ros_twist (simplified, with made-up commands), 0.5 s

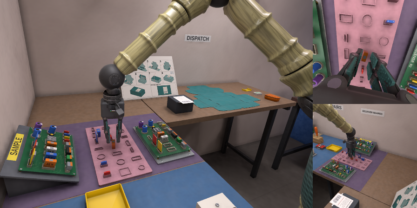R 787 -276 52, 0 -1 -100, 97 23 0, 24. Base. Camera 650 370 448, -3 -93 -37, -100 1 6

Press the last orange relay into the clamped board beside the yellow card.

twist: {linear: {x: -0.001, y: 0.000, z: -0.042}, angular: {x: 0.00, y: 0.00, z: 0.00}}
gripper: {position: 0.024}
cmd_vel: {linear: {x: 0.000, y: 0.000}, angular: {z: 0.000}}
